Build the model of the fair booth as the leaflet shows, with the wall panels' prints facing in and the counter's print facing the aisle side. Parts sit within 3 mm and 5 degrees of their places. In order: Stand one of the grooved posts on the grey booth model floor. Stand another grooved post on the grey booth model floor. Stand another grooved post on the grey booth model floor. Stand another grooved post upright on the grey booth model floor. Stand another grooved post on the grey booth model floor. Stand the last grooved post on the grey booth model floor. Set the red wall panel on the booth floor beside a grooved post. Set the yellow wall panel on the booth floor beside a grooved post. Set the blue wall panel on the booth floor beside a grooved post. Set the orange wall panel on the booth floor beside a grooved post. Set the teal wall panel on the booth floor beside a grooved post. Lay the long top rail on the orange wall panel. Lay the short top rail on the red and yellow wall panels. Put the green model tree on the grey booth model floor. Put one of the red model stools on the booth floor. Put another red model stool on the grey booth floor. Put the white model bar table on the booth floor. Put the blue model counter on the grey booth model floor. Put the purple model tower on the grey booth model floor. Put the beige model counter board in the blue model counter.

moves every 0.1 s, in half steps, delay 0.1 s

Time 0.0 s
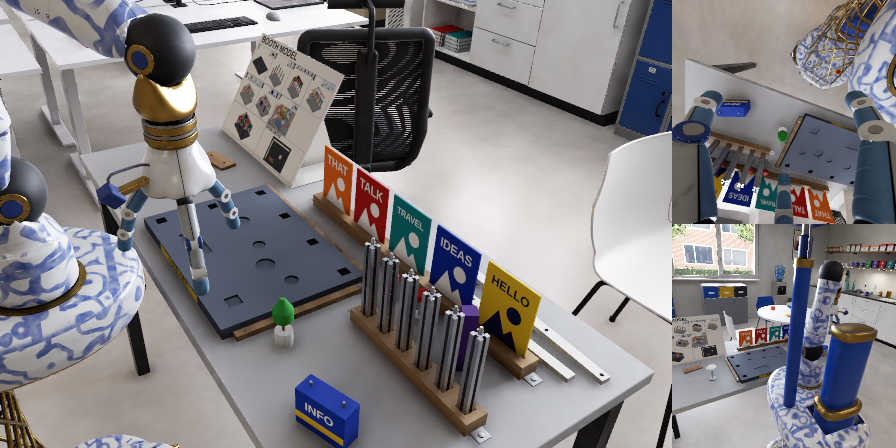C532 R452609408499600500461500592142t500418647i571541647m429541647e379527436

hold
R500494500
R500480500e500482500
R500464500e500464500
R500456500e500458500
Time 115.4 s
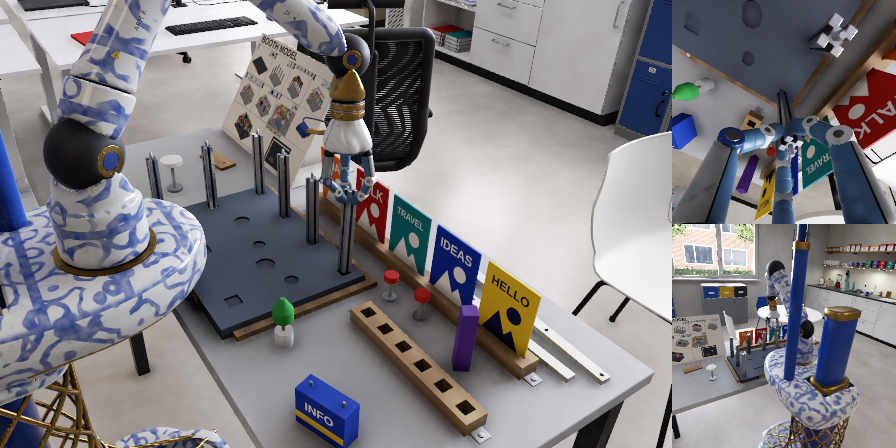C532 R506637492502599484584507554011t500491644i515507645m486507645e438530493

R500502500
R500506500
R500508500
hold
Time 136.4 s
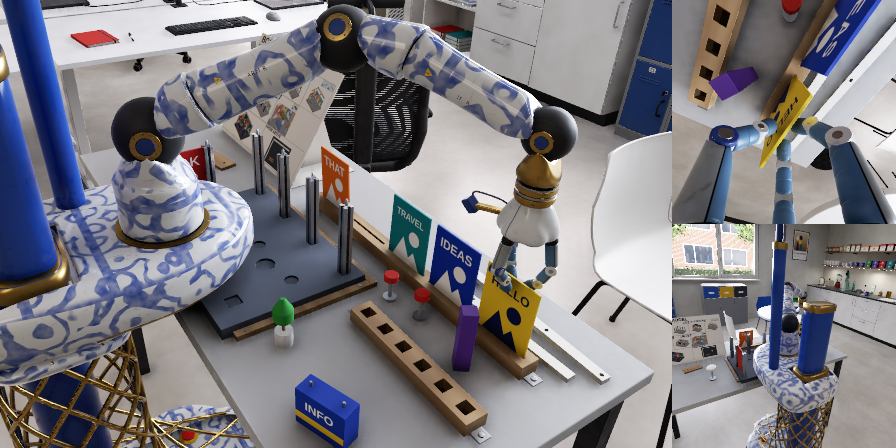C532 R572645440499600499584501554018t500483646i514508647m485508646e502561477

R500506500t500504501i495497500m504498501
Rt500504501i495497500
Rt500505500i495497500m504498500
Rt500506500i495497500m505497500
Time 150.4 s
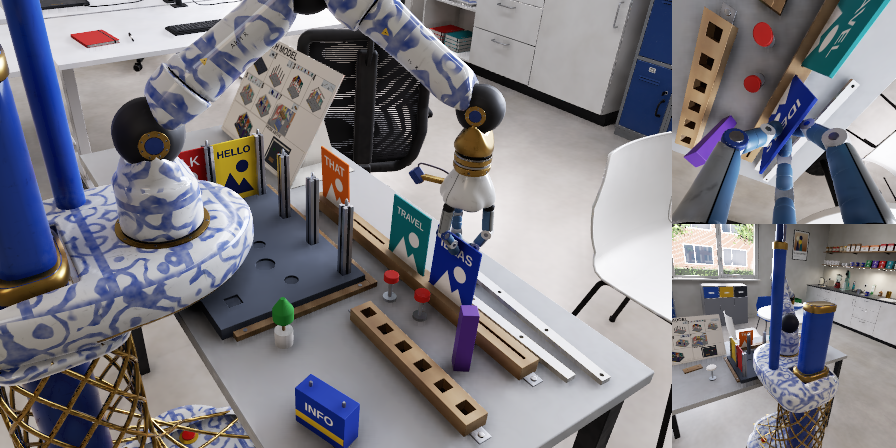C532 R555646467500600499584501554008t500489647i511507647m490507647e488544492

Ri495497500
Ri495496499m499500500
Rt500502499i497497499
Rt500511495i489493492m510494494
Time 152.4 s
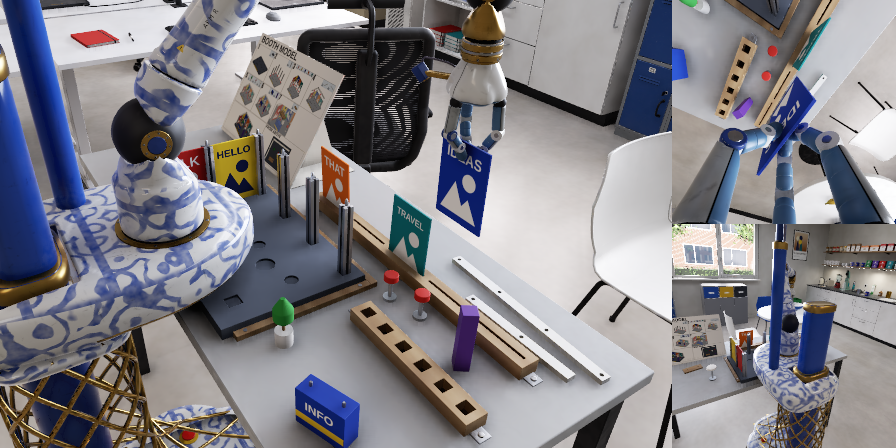C532 R551601469500600499584500554000t500490646i504504645m494505644e474530489

R425488571498500499500e420462515
R422492574
R423492572
R423490572499500502500
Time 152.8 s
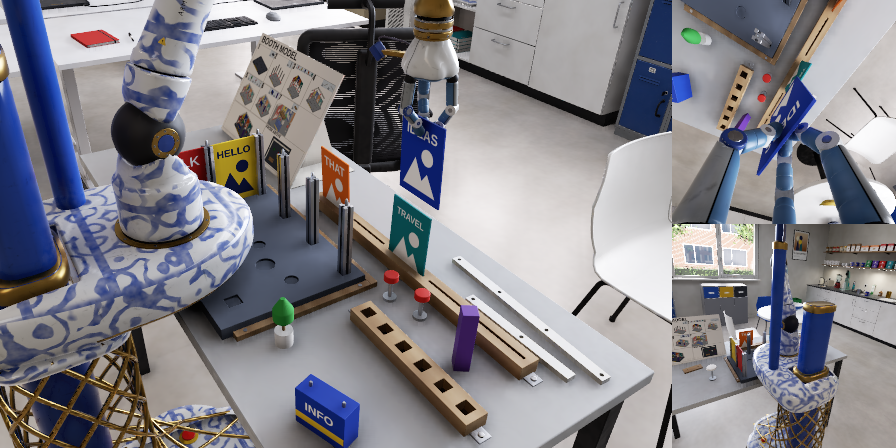C532 R535598485501600498584500554000t500490646i504504645m494505644e456521491

R423492572
R423492572499500502500
R423492572
R423492572499500502500
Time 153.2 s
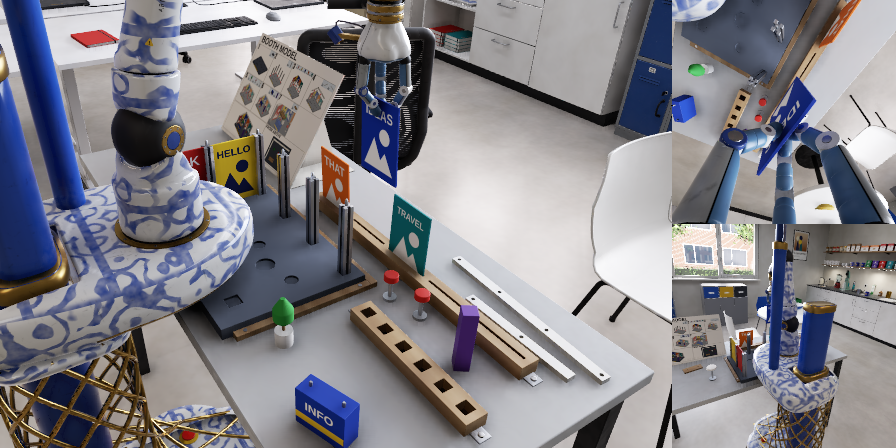C532 R518596501502600497584500554000t500490646i504504645m494505644e441516484

R425490573
R422490574500500500500
R423492572
R423492572499500502500
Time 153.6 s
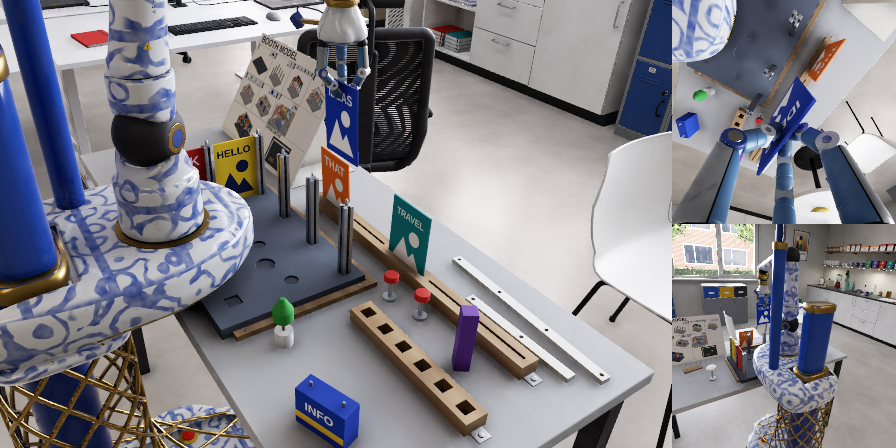C532 R501594517503600497584500554000t500490646i504504645m494505644e434514476

R423492572
R424494575499500502500
R425496573
R423496572500500500500
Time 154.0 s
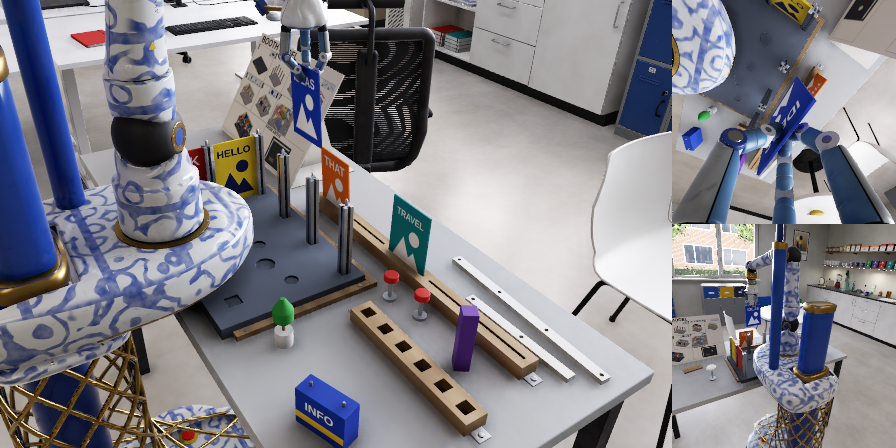C532 R484593533503600495584500554000t500490646i504504645m494505644e432514475

R423498570500500500500
R427504567
R450522548
R471538527
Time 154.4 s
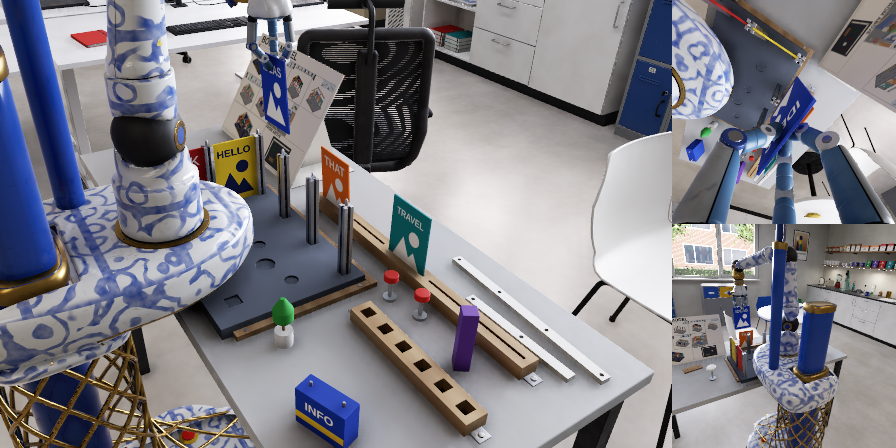C532 R469593548504600494584500554000t500490646i504504645m494505644e431514479

R489534511
R498520504
R500508500500500500500
hold
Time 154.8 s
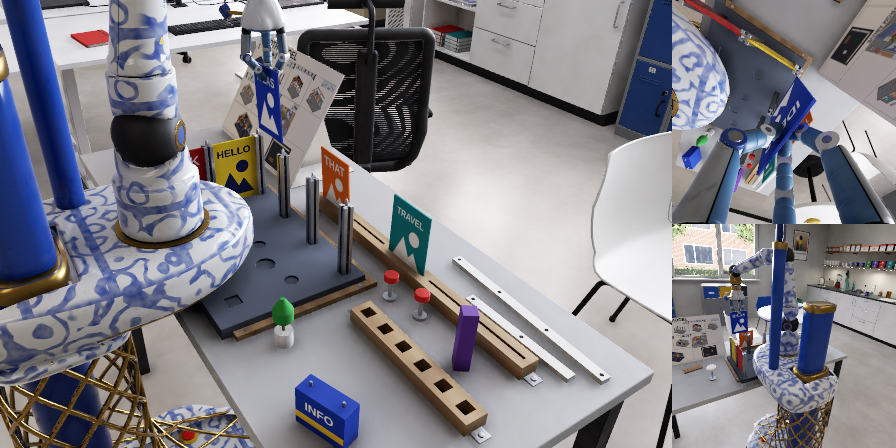C532 R466600550503600495584500554000t500490646i504504645m494505644e431514483

R500500500
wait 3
R502502501499498502500
R502506501498496504500
R500512500
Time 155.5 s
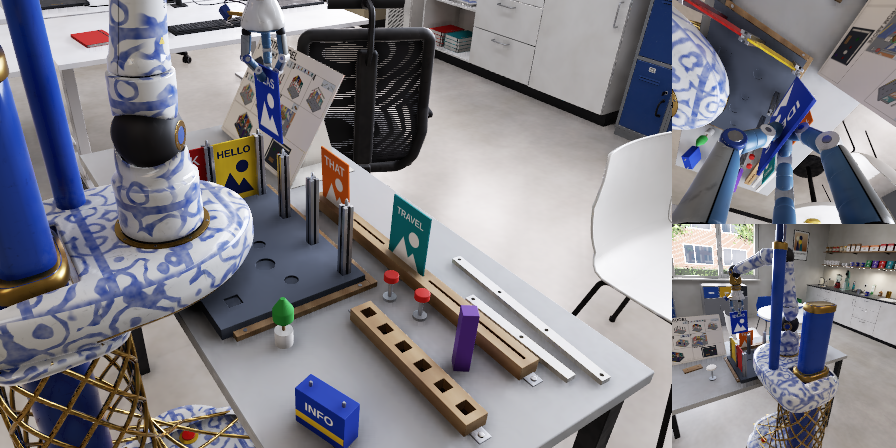C532 R466600550503600494584501554000t500490646i504504645m494505644e431514484

R500518500
R500518500
R500516500
R499510502
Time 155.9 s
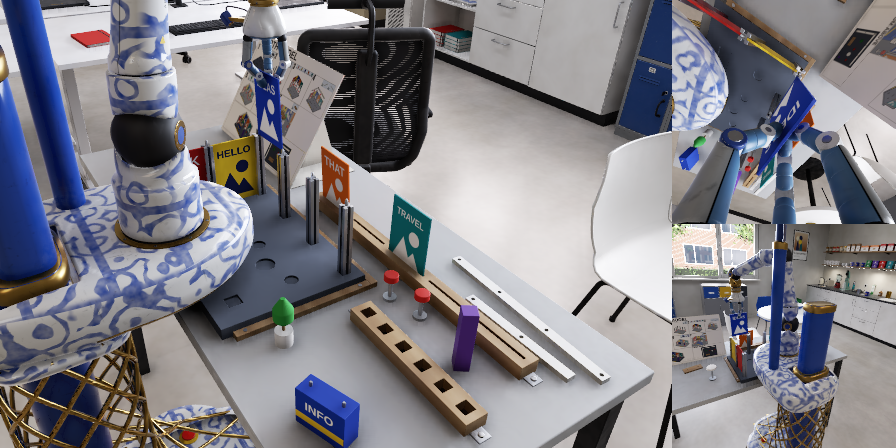C532 R466604550502600494583502555000t500490646i504504645m494505644e431515485

R497504503
R497506503
R500514500502500501500
R506520492506500502500
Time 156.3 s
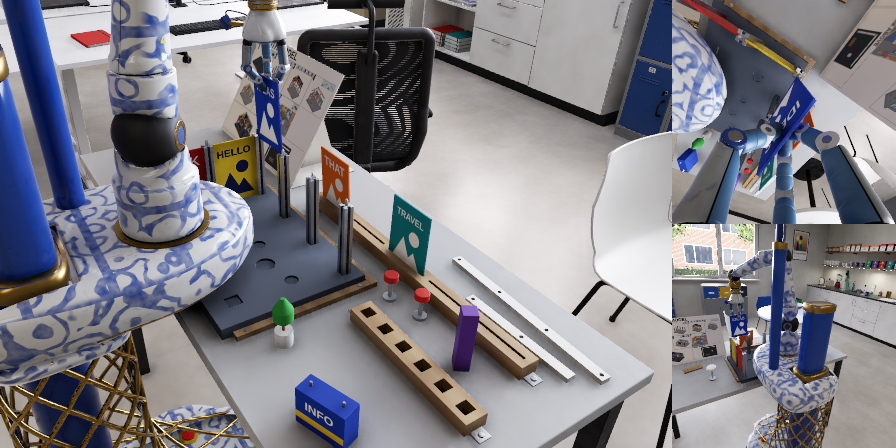C532 R466606551502600494583502555000t500490646i504504645m494505644e431515486

R511522485508500506500
R507514488508500506500
hold
R500500500
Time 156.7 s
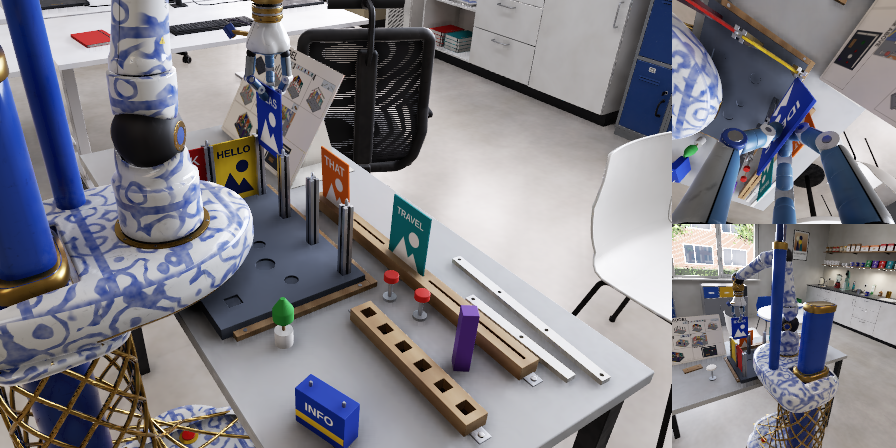C532 R467610549499600499583502556000t500490646i504504645m494504644e432515485

hold
R500502500
R500518500
R500538500
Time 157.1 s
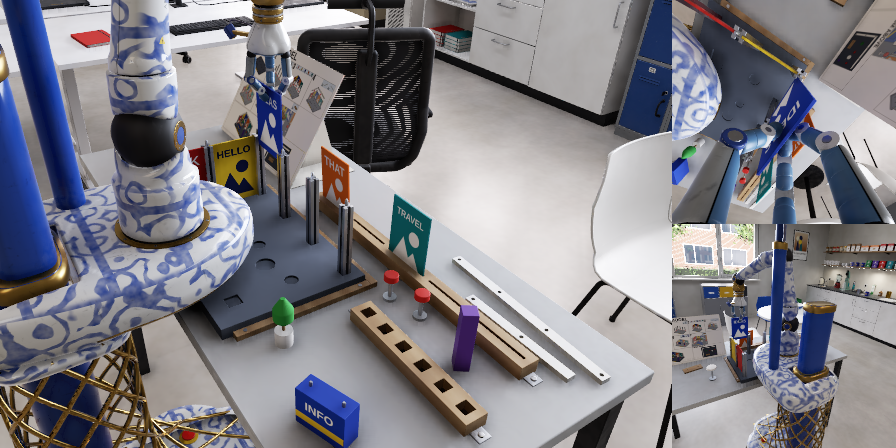C532 R467610549498600499583502556000t500490646i504504645m494504644e432515485

R500560500
R500576500
R500582500e503514551
R501580498
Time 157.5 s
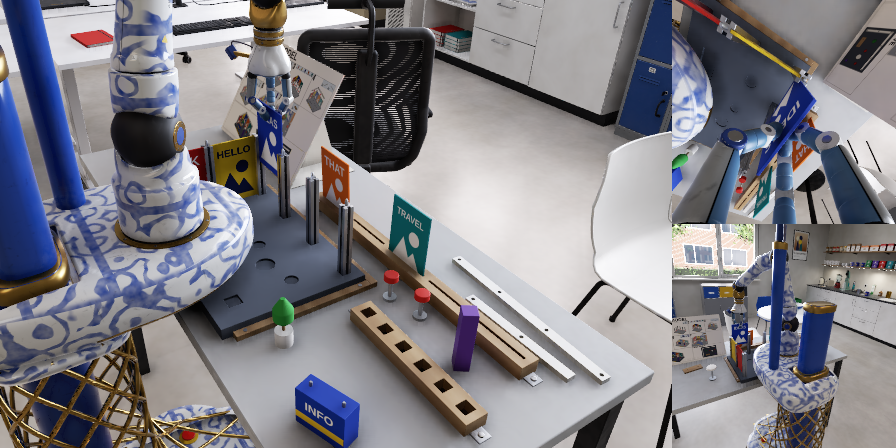C532 R467623549498600499583502556000t500490646i504504645m494504644e433516491

R499576497
R501564498
R500542500
R500522500
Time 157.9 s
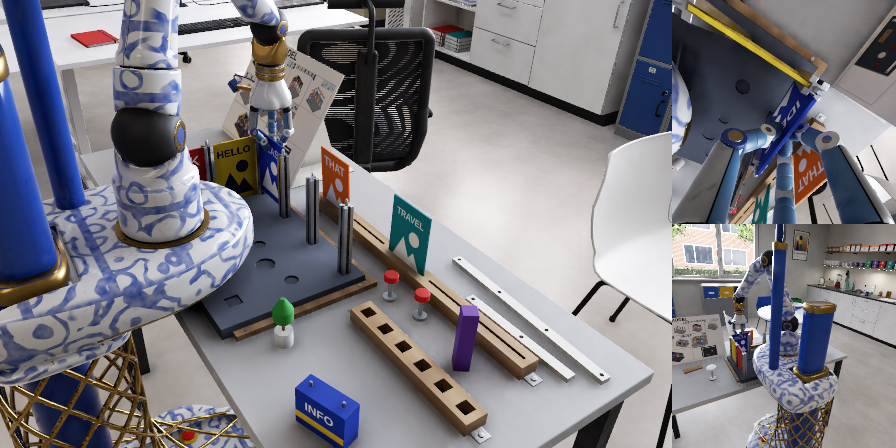C532 R467640549498600499583502556000t500490646i504504645m494504644e434520503

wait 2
Rt500517490i481487484m518489487
Rt500506497i493495495m507496496
Rt500499500i501500500m499500500
R500498500t500499500i501501500m499501500
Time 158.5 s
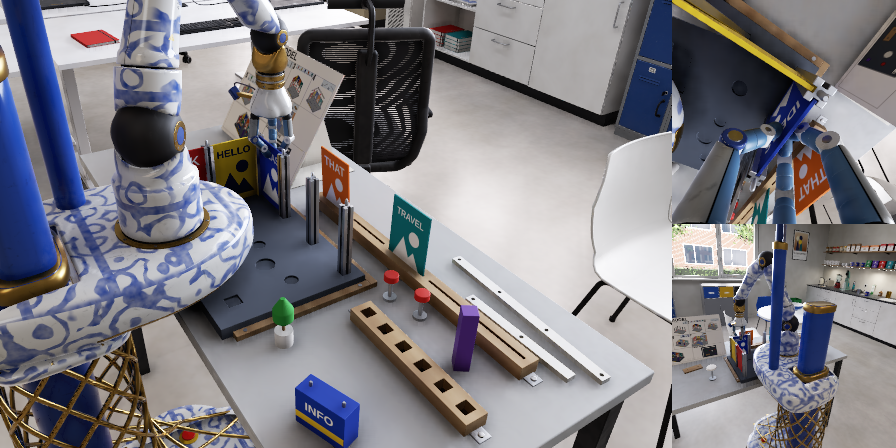C532 R467642549498600499583502556000t500490646i504505645m494505644e435521504

R500484500t500499500i501501500m499501500
R503466499t500498500i501501500m498501500
R520450498t500495500i506503500m495502500
R546444498498502499500t500490499i511505500m491504501
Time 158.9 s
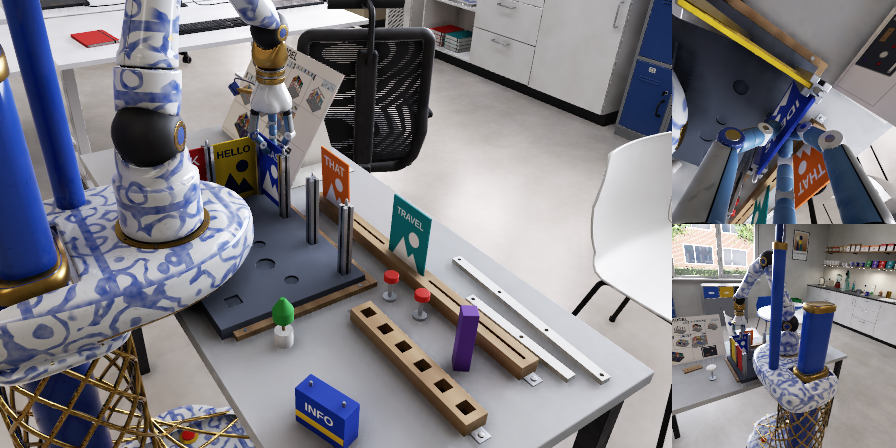C532 R467639549498600499583502556006t500487646i506506646m491506644e434520502

R576466495t500492500i511504501m492504502
R596492492501502498500m494503502
R603510493501502498500i504501501
R598518493501502498500m498501501
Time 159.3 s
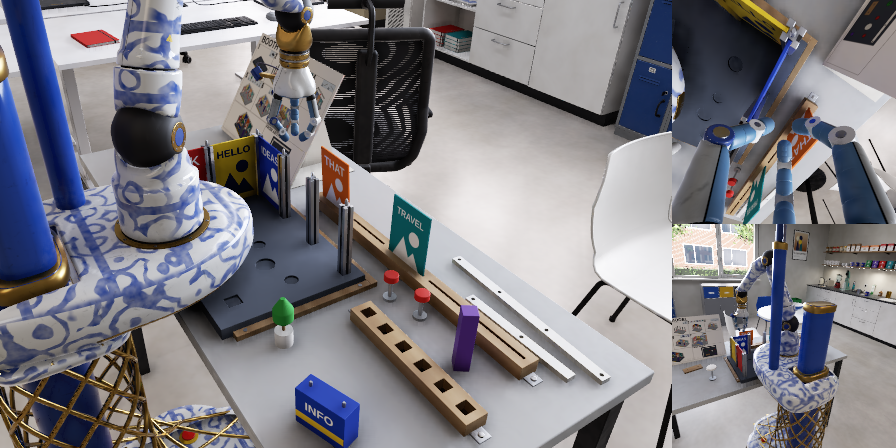C532 R482631548499600499584501555025t500478646i517510646m483510646e438520501

R582522495501502498500
R561520495i501500500
R535518495
R514512497
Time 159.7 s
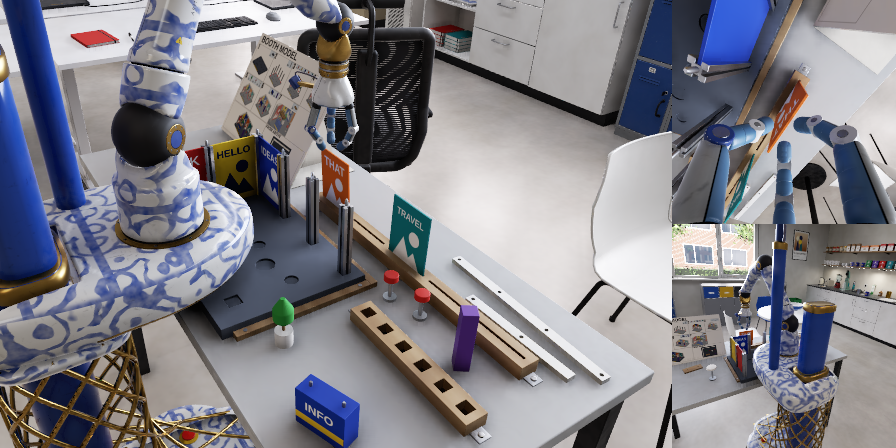C532 R500635546499600499584501554027t500478646i518511647m482511647e448525508

R504506502
R500502500
hold
hold
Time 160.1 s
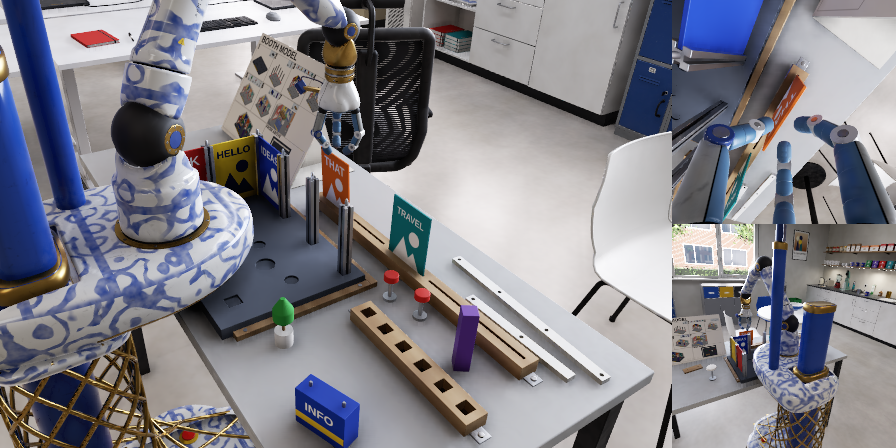C532 R502637546499600499584501554028t500478646i519511647m482511647e449526509

hold
R500514500t500504500i496498500m504497500
R500528500
R498534499499502497500t500504500i496498500m504497500
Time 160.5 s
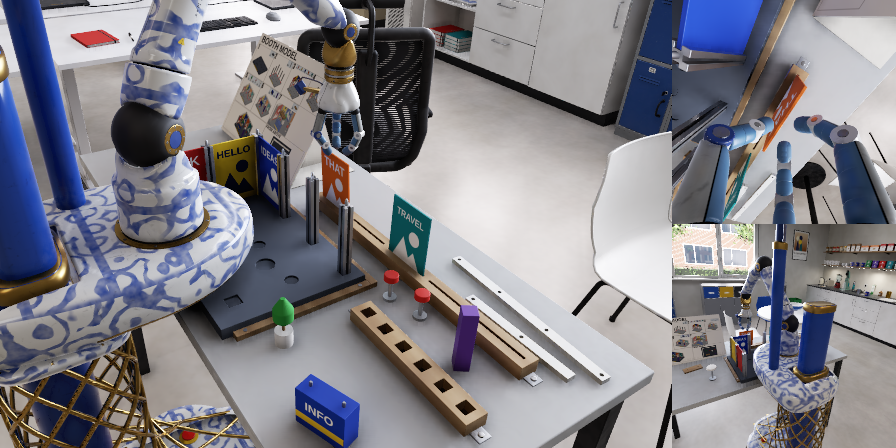C532 R502638546500600499584501554026t500479646i518511647m482511647e449526510

R498532499t500504500i496497500m505497500
R498524499t500504500i496497500m505498500
R500516500t500504500i496497500m505497500
Rt500504500i495498500m505497500
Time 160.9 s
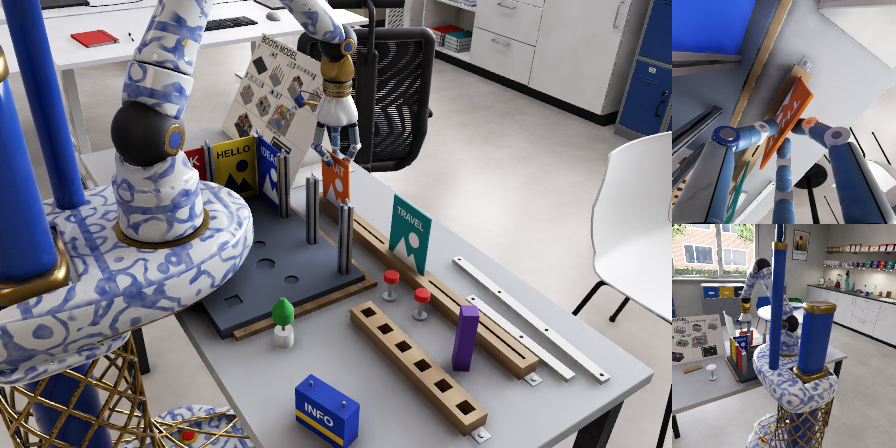C532 R502645546501600499585500553015t500484646i513507647m488507647e451529513

Rt500504500i495498500m505497500
Rt500504501i495497500m505497500
Rt500499500i495497499m506496499
Rt500508495i489493493m511492492
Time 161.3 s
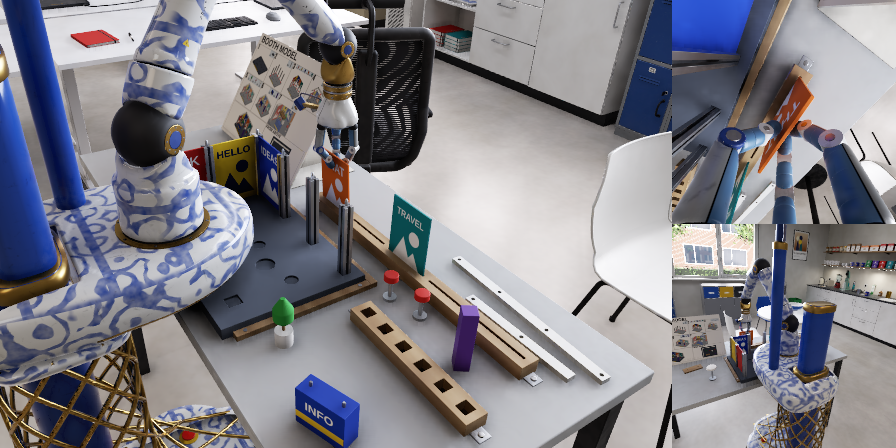C532 R502646546501600499585500553006t500488647i509506647m492506648e451529513

Rt500517489i480487484m521486483
Rt500524484i472483475m527483474
Rt500523485i474484476m527483475
Rt500522486
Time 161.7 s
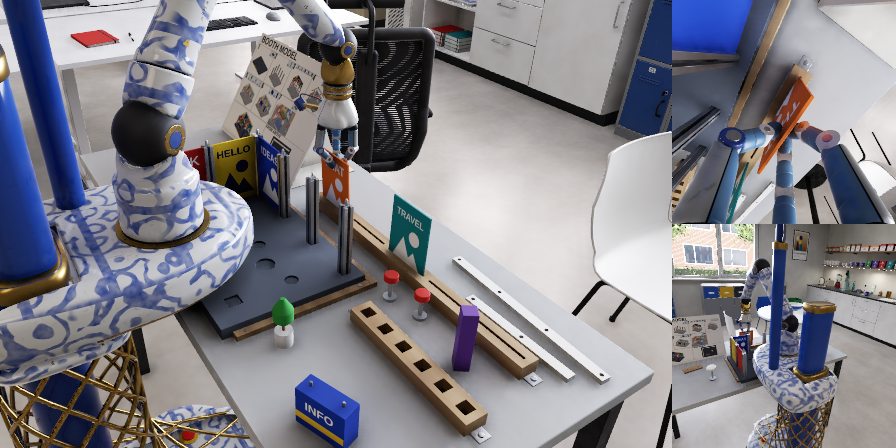C532 R502646546501600499585500553000t500490645i506504645m495504646e451529513

R498498499i474485477
R498496499
R498482499
R498464499
R496442494
R491428490
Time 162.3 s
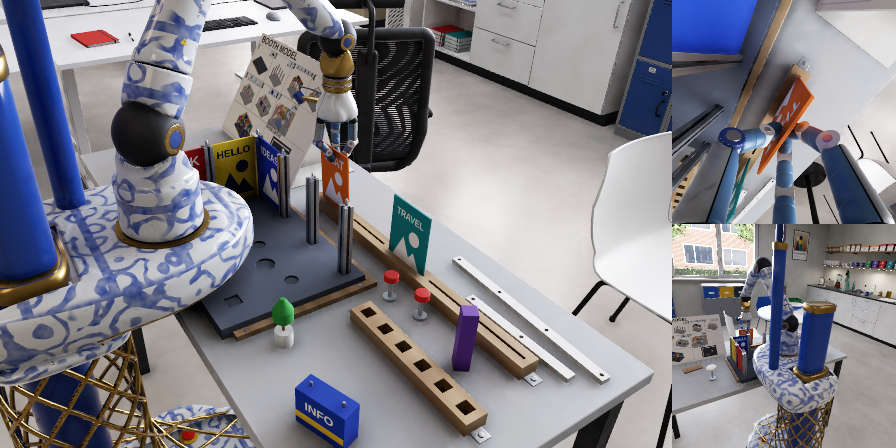C532 R502641546501600499585500553000t500490645i505504645m495504646e450527512

R481422479
R472418469497500501500
R465418464496500500500
R465420464
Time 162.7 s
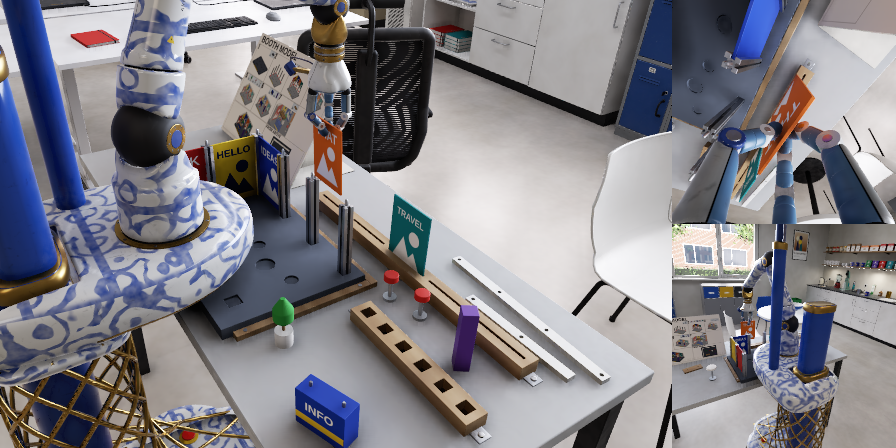C532 R497623541501600499585500553000t500490645i505504645m495504646e443520500

R464420461496500498500
R464420461
R462422461496500500500
R464430461
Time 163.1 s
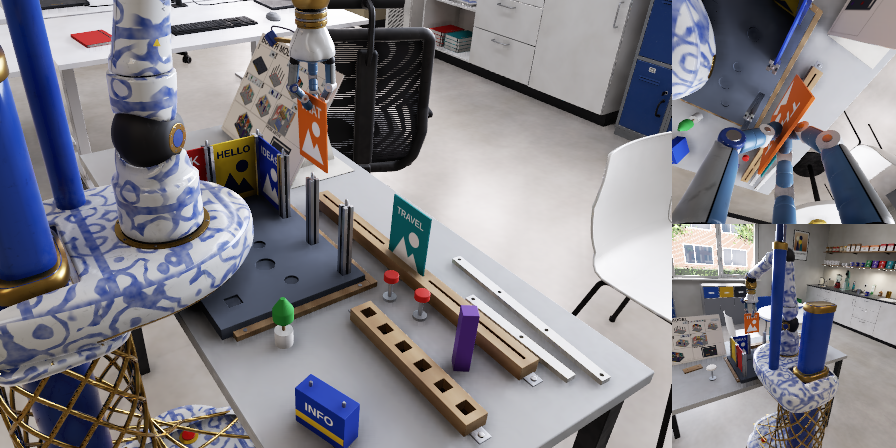C532 R489606532503600497585499553000t500490645i505504645m495504646e434515482

R467460465496500500500
R471488471
R483504484
R496508494
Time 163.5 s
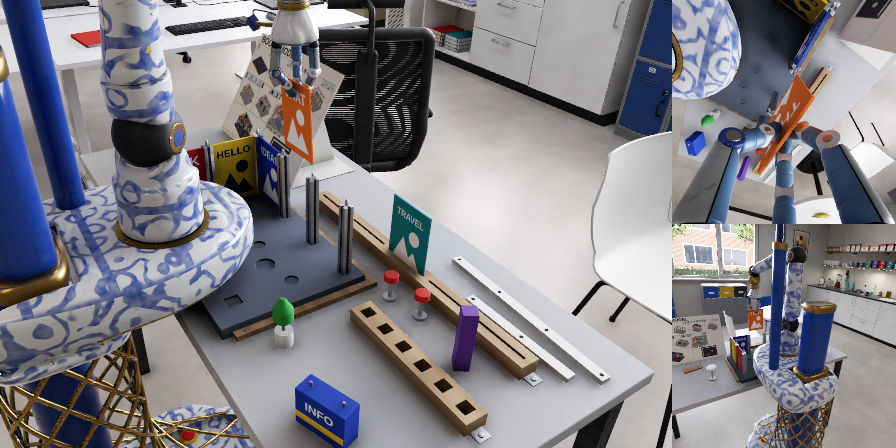C532 R482599525503600496585500553000t500490645i505504645m495504646e430514469

R500506500497500501500
R500502500
hold
hold
hold
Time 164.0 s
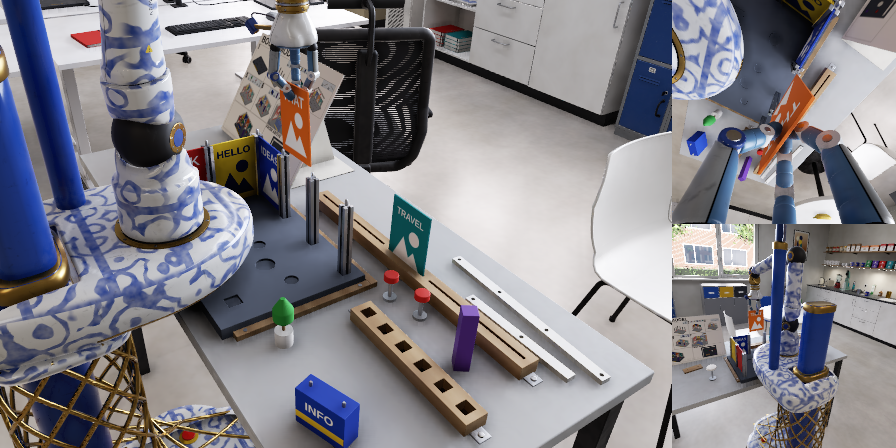C532 R482600524503600494585501553000t500490645i505504645m495504646e430514469

R501502498
R502506496
R503512497
R503518499
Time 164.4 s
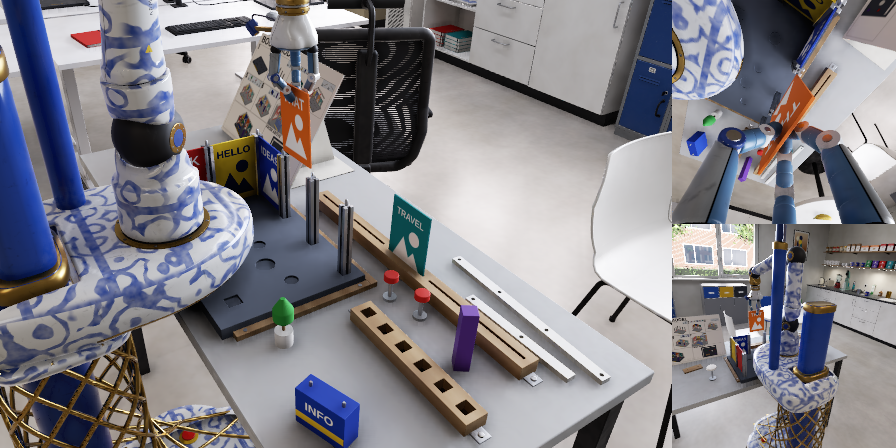C532 R482601524503600494585501553000t500490645i505504645m495504646e430514469

R500520500
R497516501
R497508503
R498504504
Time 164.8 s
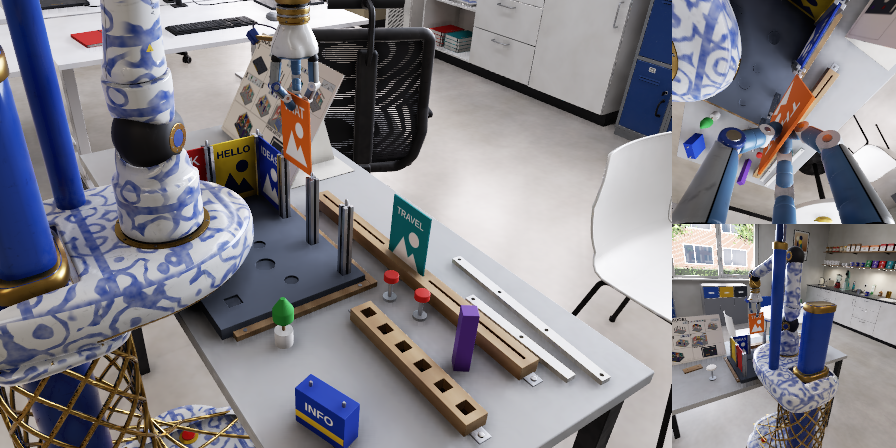C532 R482605524502600494585501553000t500490645i505504645m495504646e430514471

R499506502
R500512500502500501500
R505520493505500504500
R509524489507500505500
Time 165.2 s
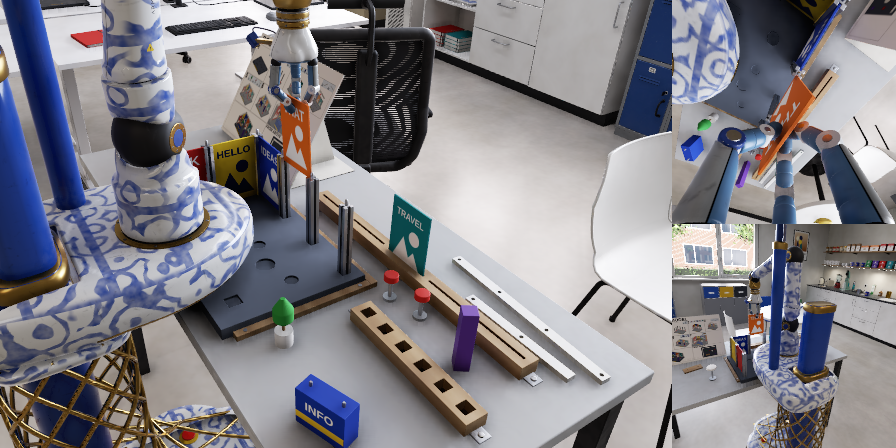C532 R482607524502600495585501553000t500490645i505504645m495504646e430514472

R508514492505500504500
R503504497
hold
hold
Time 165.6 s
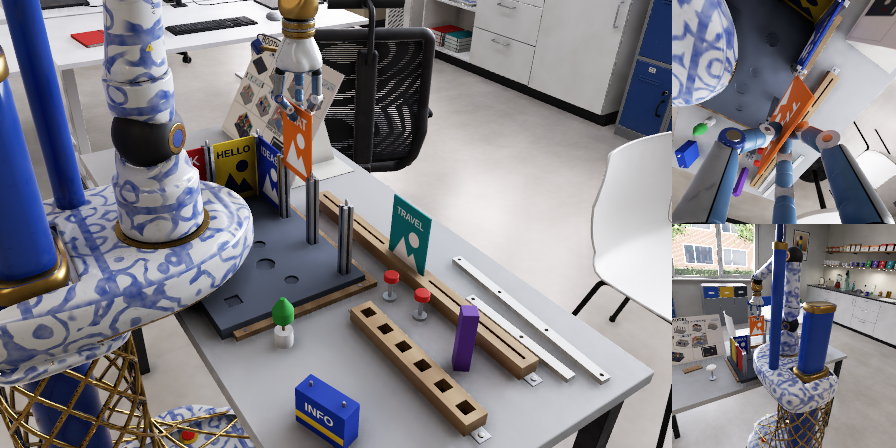C532 R483610523499600498585502553000t500490645i505504645m495504646e431514473

R500518500
R500540500
R500562500
R500576500
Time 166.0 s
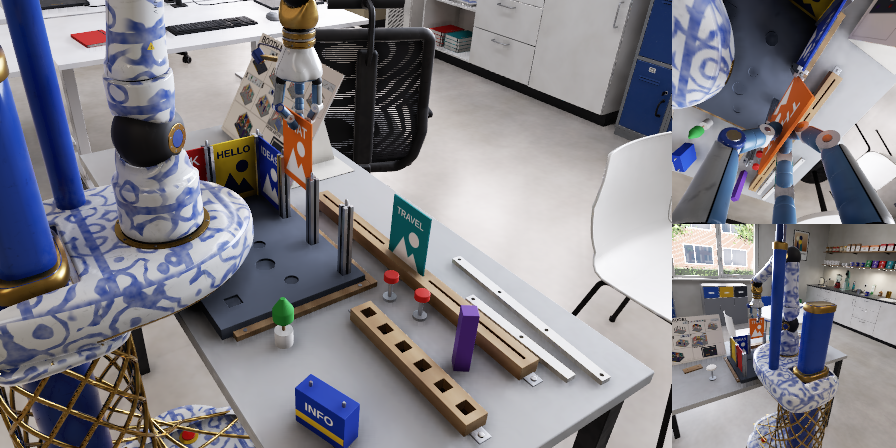C532 R483616523499600498585502553000t500490645i505504645m495504646e432514475

R500580500
R500582500
R500576500e519514560
R499564497e516514554
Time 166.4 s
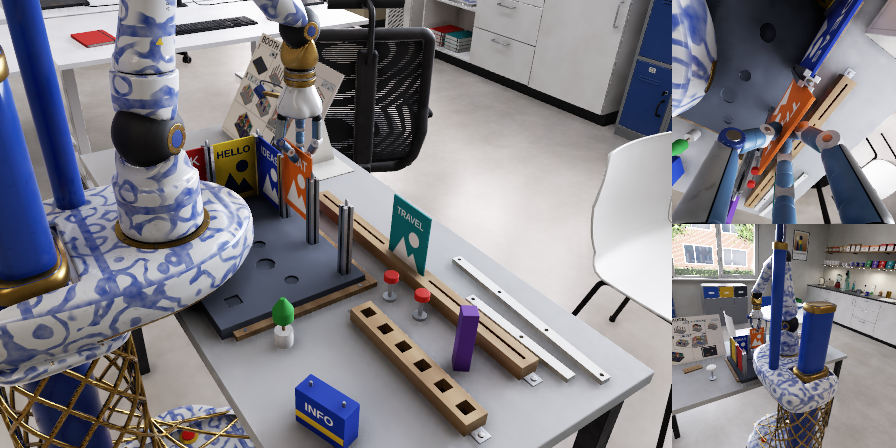C532 R483634523499600497585503553000t500490645i505504645m495504646e437516487

R499542497
R501522498
R500508500
Rt500522487
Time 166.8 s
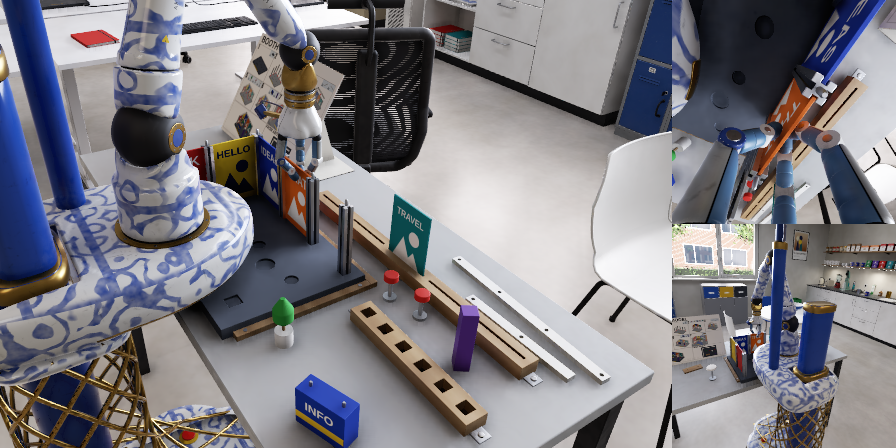C532 R483642523499600498585502553000t500490645i505504645m495504646e440518495

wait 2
Rt500511494i486492490m515491490
Rt500500499i499500500m501500500
R500500500t500499500i501500500m499500500
R500498500t500499500i501500500m499500500
R500486500t500499500i501500499m499500499
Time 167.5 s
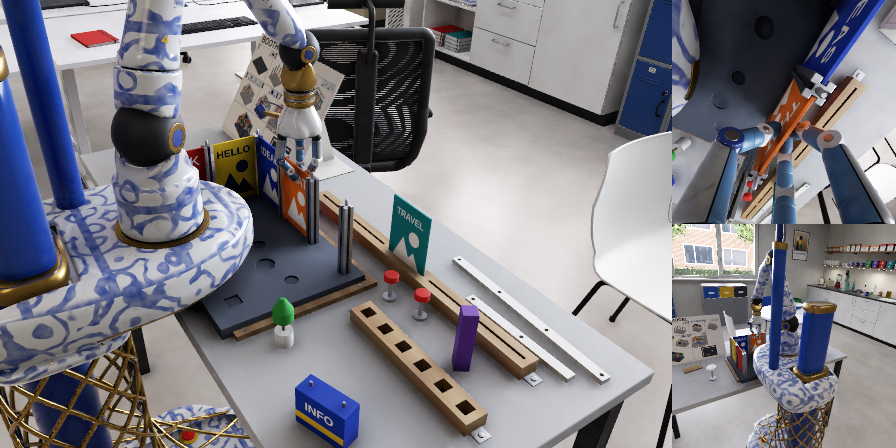C532 R483642523499600498585502553003t500488645i507505646m494505647e440518495

R503468499t500498499i502501499m498501499
R512448492t500490500i509505500m490505500
R526436485t500487500i510505501m489506500
R551452471500500500500t500491501m490505501
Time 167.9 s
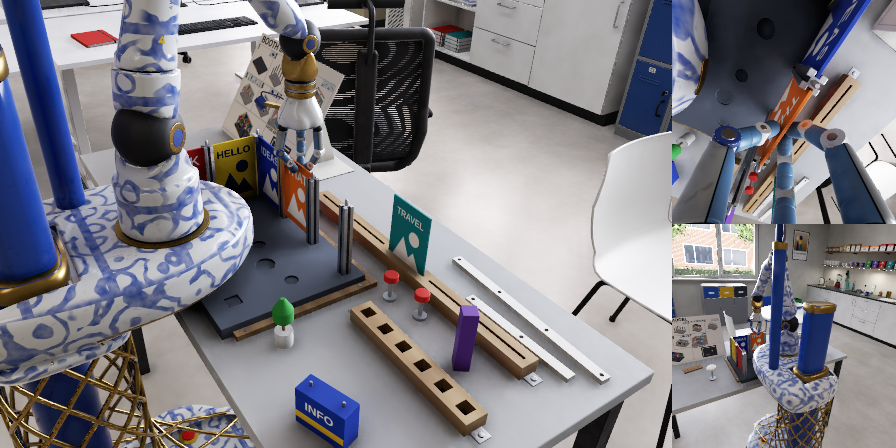C532 R484636523499600498585502553010t500484645i510506645m491506646e438516490

R575476460t500499501i505502501
R586494455t500503501
R588504454
R586510453501500498500i501501500
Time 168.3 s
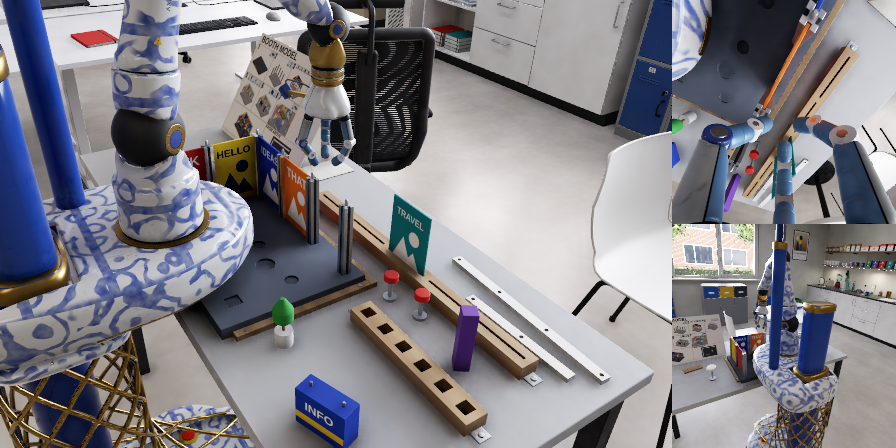C532 R498629515499600499585502553028t500477647i518510646m482511647e441516489

R586514453
R584516453
R584516454
R581514456
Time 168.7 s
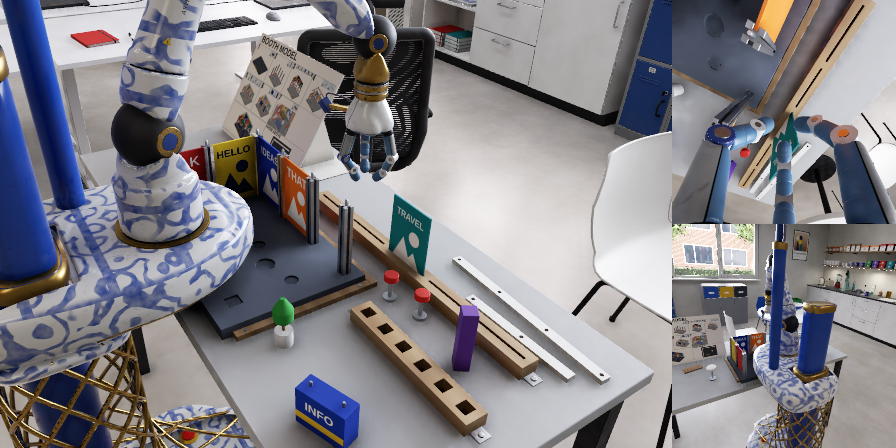C532 R518632504499600499585502553028t500478647i519511646m481511647e453521495

R580514457501498498500e559534514
R564516466
R545516475
R526514485
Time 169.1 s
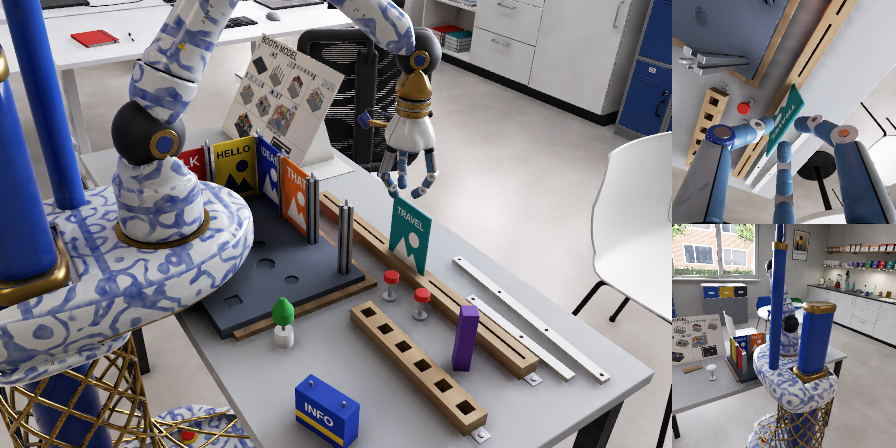C532 R534635495498600499584502554028t500478647i519511646m481511647e467529498

R511510494
hold
hold
R500500500
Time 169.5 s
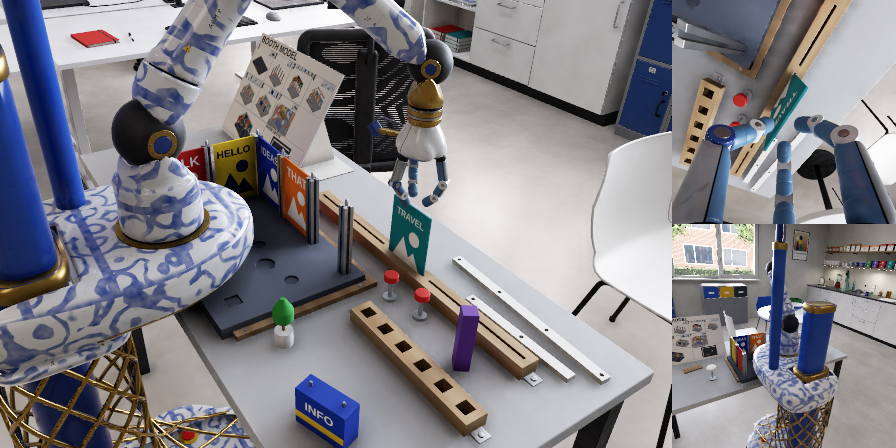C532 R538637493499600499584501554028t500478647i519511646m481511647e470531498

hold
hold
hold
R498514499t500505500i496498500m504497500
R498528499501502498500
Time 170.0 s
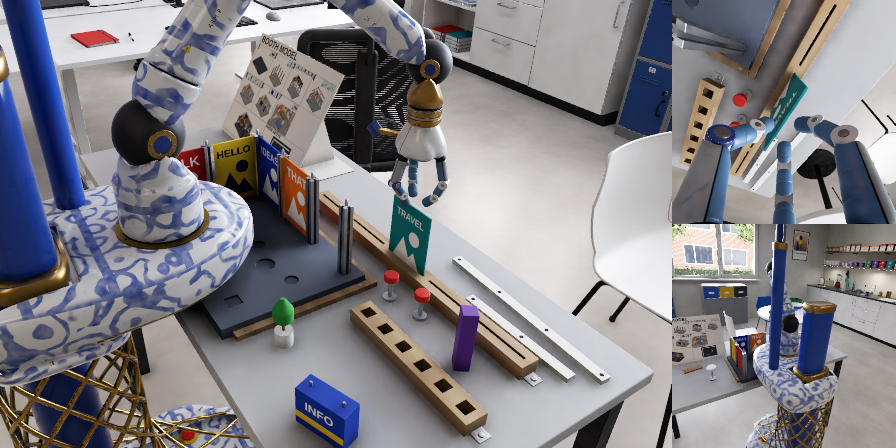C532 R538637493499600499584501554028t500478647i519511646m481511647e470531498

R500534500t500505500i496498500m505497500
R500534500t500505500i496497500m505497500
R499528502t500505500i496497500m505497500
R499516502t500505500i496497500m505497500
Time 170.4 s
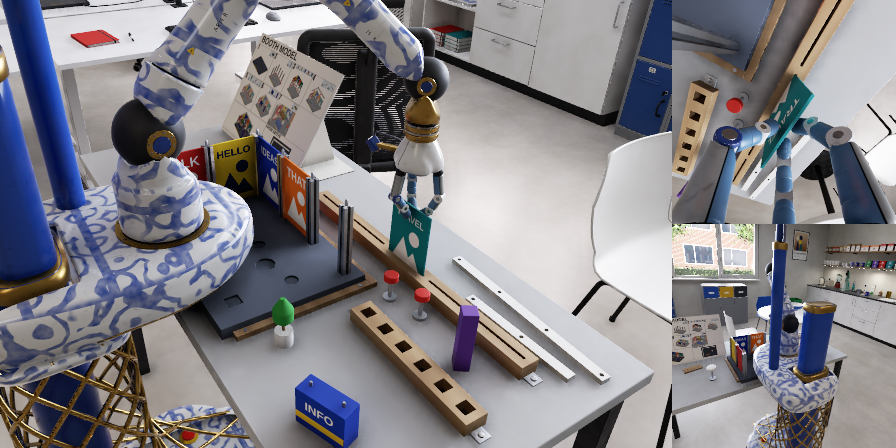C532 R538645493500600500584500554015t500485647i514508647m487508647e473533499

Rt500505500i495497500m505497500
Rt500506500i495498500m505497500
R500500500t500500499i495497499m506496499
Rt500503499i498498499m503497498
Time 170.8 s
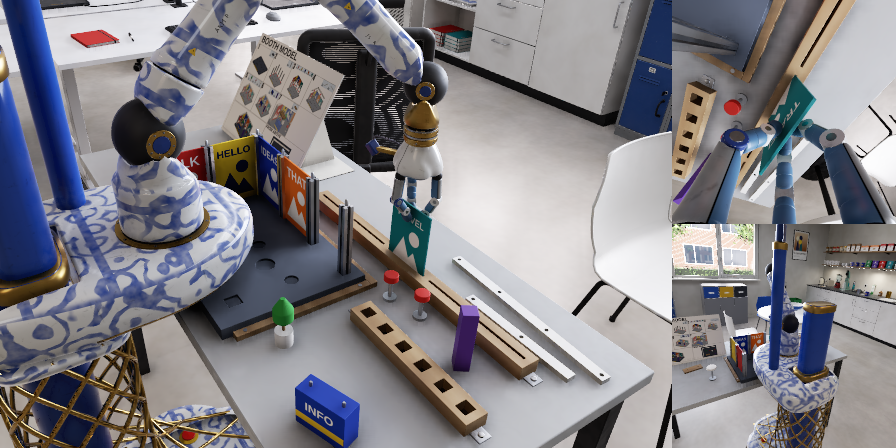C532 R538646493500600500584500554006t500489648i510507647m491506648e474534499

Rt500512494i488492492m513491491
Rt500522488i479487484m521486483
Rt500526483i474483477m527482476
hold
R500496500i476483479
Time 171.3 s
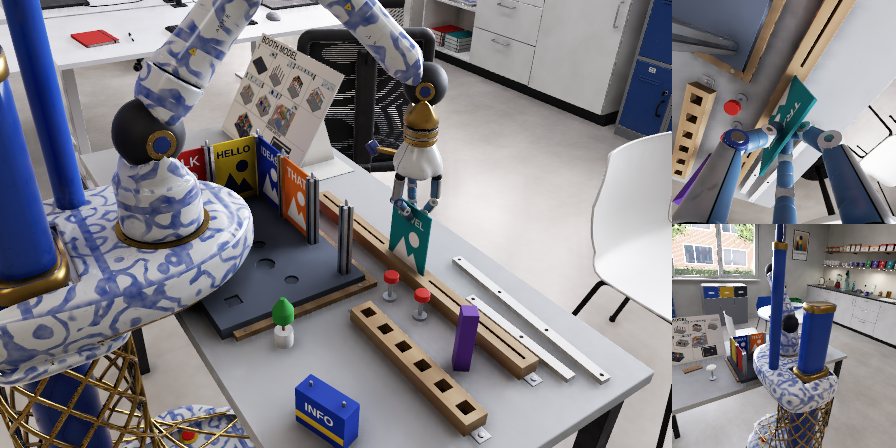C532 R538646493500600500584500554000t500491647i506505645m495505646e474534499

R500480500m525481477
R500460500
R488438502
R474422505498500499500
